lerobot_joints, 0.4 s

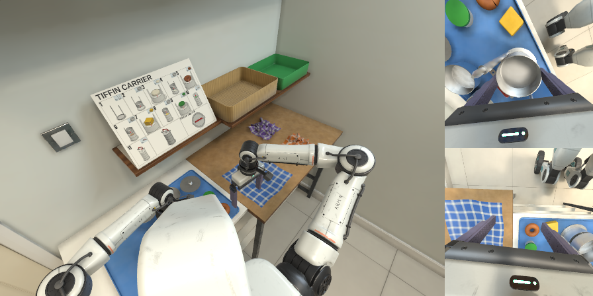R joints -20 118 23 115 -66 79 -147, 379 -363 157, 0 0 -100, 0 100 0, 128. L joints 102 -2 -102 72 -74 83 -36, 468 -63 98, 0 0 -100, -96 28 0, 112. Torso joints 282. Base. Camera 38 -4 900, 59 -43 -69, -62 -78 -5
{"right_j1.pos": -20.5, "right_j2.pos": 118.1, "right_j3.pos": 22.9, "right_j4.pos": 114.9, "right_j5.pos": -65.9, "right_j6.pos": 79.0, "right_j7.pos": -146.7, "right_grip.pos": 100, "left_j1.pos": 102.4, "left_j2.pos": -1.7, "left_j3.pos": -101.7, "left_j4.pos": 71.6, "left_j5.pos": -74.3, "left_j6.pos": 82.8, "left_j7.pos": -35.5, "left_grip.pos": 88, "t1.pos": 281.9, "forward.pos": 0.0, "left.pos": 0.0, "turn_left.pos": 0.0}

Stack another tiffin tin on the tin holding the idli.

{"right_j1.pos": -20.5, "right_j2.pos": 118.1, "right_j3.pos": 22.9, "right_j4.pos": 114.9, "right_j5.pos": -65.9, "right_j6.pos": 79.0, "right_j7.pos": -146.7, "right_grip.pos": 100, "left_j1.pos": 101.7, "left_j2.pos": -1.7, "left_j3.pos": -102.2, "left_j4.pos": 71.7, "left_j5.pos": -74.8, "left_j6.pos": 82.2, "left_j7.pos": -35.4, "left_grip.pos": 83, "t1.pos": 281.9, "forward.pos": 0.0, "left.pos": 0.0, "turn_left.pos": 0.0}
